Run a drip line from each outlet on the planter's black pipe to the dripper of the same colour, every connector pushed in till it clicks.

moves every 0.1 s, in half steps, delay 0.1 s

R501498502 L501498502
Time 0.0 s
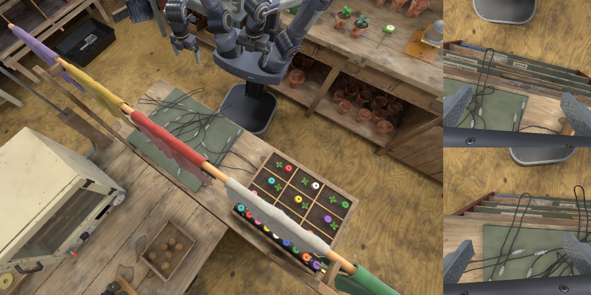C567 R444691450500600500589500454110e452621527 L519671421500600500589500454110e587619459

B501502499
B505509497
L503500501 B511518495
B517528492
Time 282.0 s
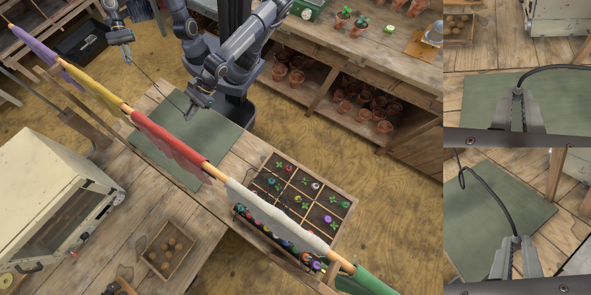C567 R377679434518564426403500476010e413622538 L451679357445564447431500572011e539622439

B500515500
B500522499
B500528499
B501535499
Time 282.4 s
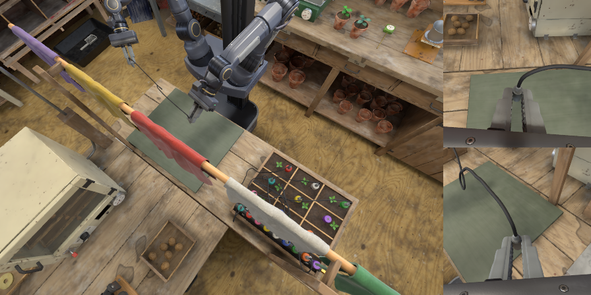C567 R384679430518564426403500476010e420622533 L457679352445564447431500572011e546622434

B501541499
L504500499 B501545499
B500551499
B500555499
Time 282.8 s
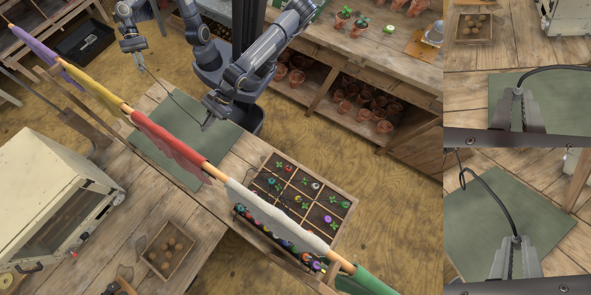C567 R399679419518564426403500477010e436622522 L472679341445564447431500572011e561622423

R504498501 B500559499
B501564499
B501567499
B501569498
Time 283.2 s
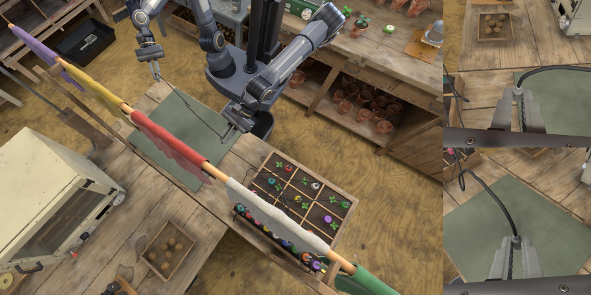C567 R417679406518564426403500477010e452622511 L490679328444564447431500572011e577622412

B501572498
B501574498
B501576499
B501577498
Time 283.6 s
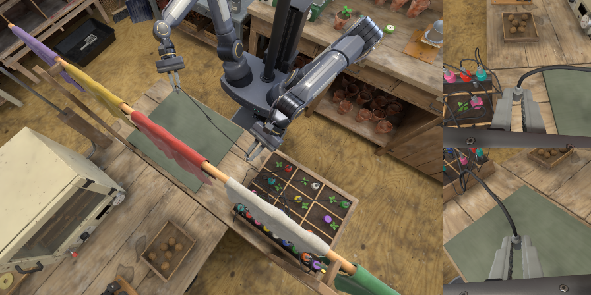C567 R445679386517564425403500477010e483622489 L517679308444564447432500573011e607622389

B501576498
B501574498
B500574499
B500572499
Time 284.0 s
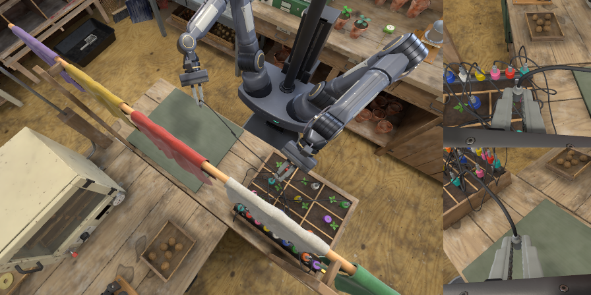C567 R470679368517564425402500478010e509622471 L543679289444564448432500573011e633622370

B501569499
B501568498
B501565498
B501560499
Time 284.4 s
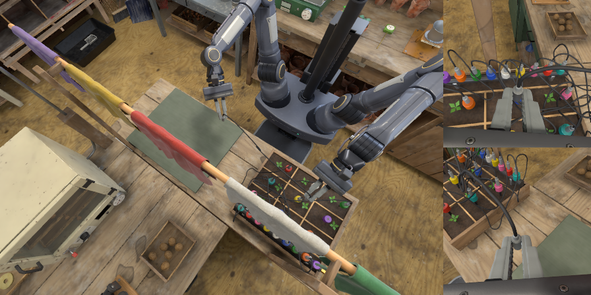C567 R491679353516565425402500478010e527622458 L563679274444564448432500574011e650622357

B501555499
B500551499
B500546499
B500542499
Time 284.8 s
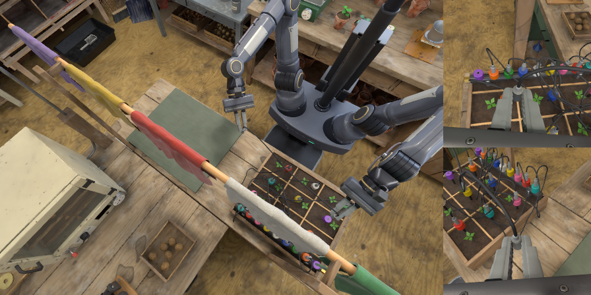C567 R509679340516565425402500479010e546622444 L581679260443564448432500574011e669622342

B501535499
B501530499
B500524499
B500517500
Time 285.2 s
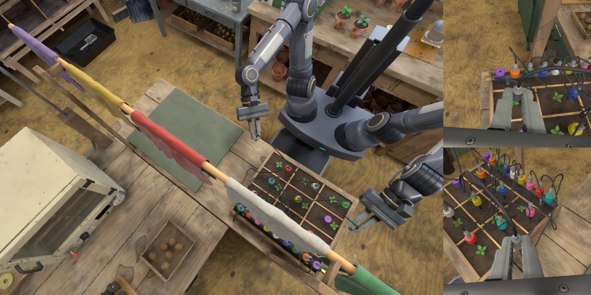C567 R521679331516565425402500479010e559622435 L592679251443564448433500574011e682622333

B500511500
hold
hold
hold
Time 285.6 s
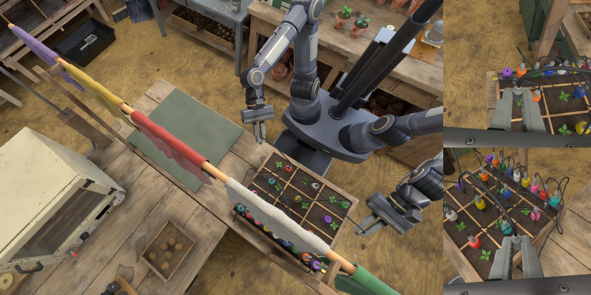C567 R524679329516565425402500479010e563622432 L595679249443564448433500574011e686622329

hold
hold
hold
hold
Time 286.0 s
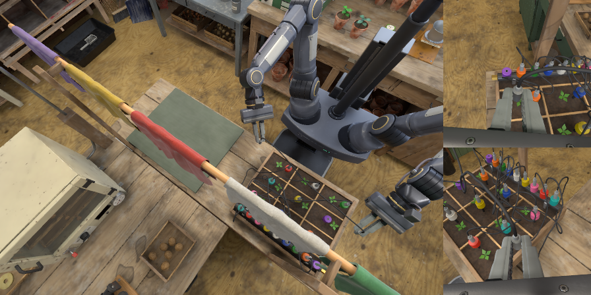C567 R524679329516565425402500479010e563622432 L595679250443564448433500574011e686622330

hold
R509504497 L497502497
R521512488 L491510486
R547528471 L477520464
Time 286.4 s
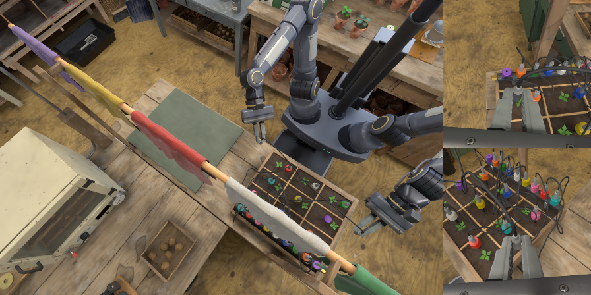C567 R525680329516564425402500479011e563622432 L594680249443564448433500574011e686622329

R567542455 L463526443
R577550447 L450532424500498500500
R574548451 L442536414e444532407
R556534465 L443552416498498501500
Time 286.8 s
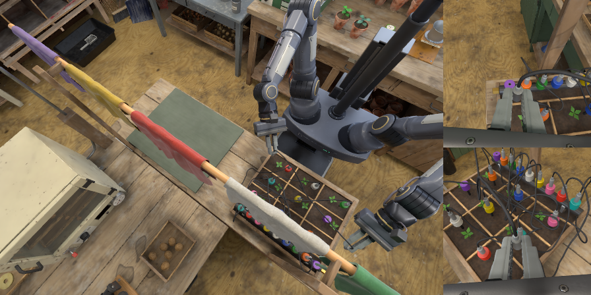C567 R540690317516565425402500479011e560622427 L584687233444565448432500574011e674626311

R532518482 L452564426
R515506495 L462574448499498503500
L475574466
L488554483
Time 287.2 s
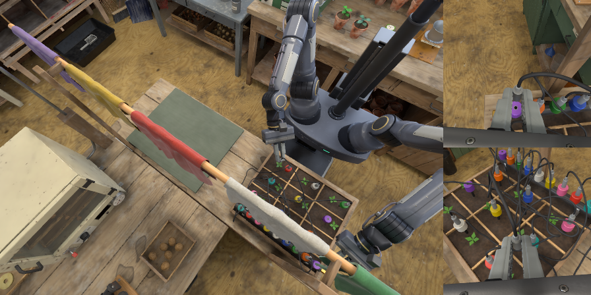C567 R544693315516565425402500479011e559622425 L576700222444564448431500573011e666632300

L495530493
L500510500
hold
hold
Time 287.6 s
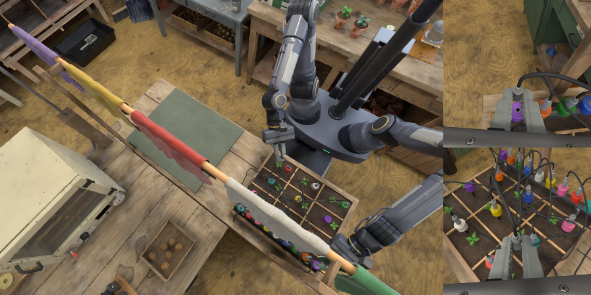C567 R544693315516565425402500479011e559622425 L574706220444564447431500573011e662635296

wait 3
L500516506501500497500
L499534509
L499538509501500497500
L500530506
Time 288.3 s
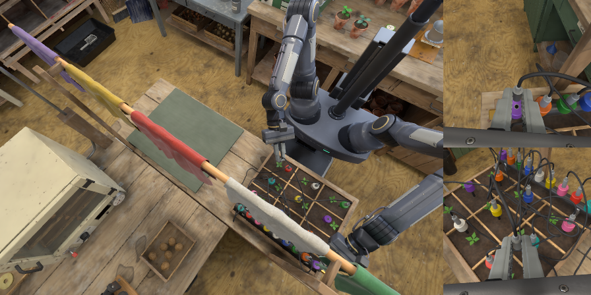C567 R544693315516565425402500479011e559622425 L574711221445565448431500573011e659636296

L501524504
L501524504
L501522502
L501524502502500499500
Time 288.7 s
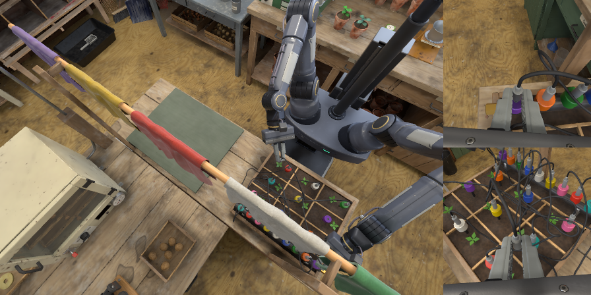C567 R544693315516565425402500479011e559621425 L574716221445565448431500573011e657637295

L501530502
L501536502
L501532502
L503526503
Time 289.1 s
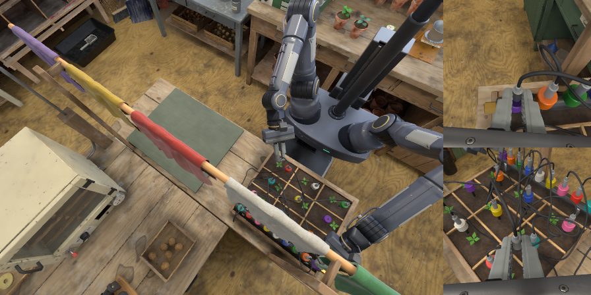C567 R544693315516564425402500479011e559621425 L574718221444564447431500573011e656637295

L503514503
L503502503
L501500504
hold
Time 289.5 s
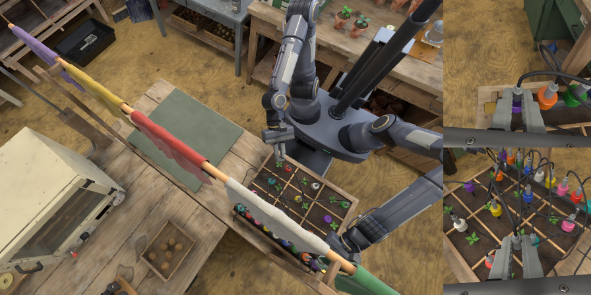C567 R544693315516565425402500479011e559622425 L574718221444564448431500573011e657637295

hold
L501500504500500500510
L501500504500500500509
hold
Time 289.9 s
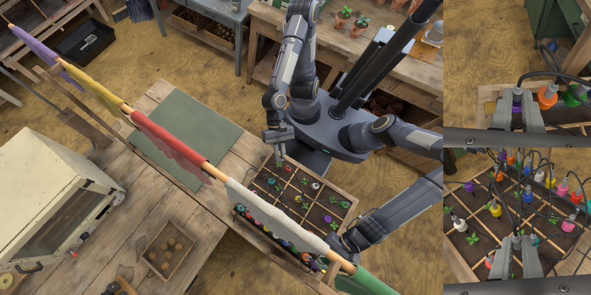C567 R544693315516565425402500479011e559622425 L574718221445565448431500573011e657637295

hold
hold
hold
R506500498 L503494503
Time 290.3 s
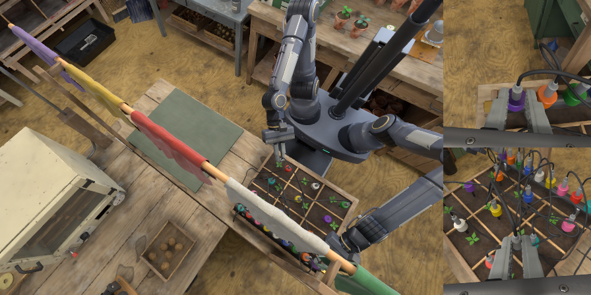C567 R544693315516565425402500479011e559622425 L574718221445565448431500573020e657637295

R510500492 L508488506
R526502476 L516472516498500501500
R545504452 L528448526494500502500
R565502432 L537424532491500505500
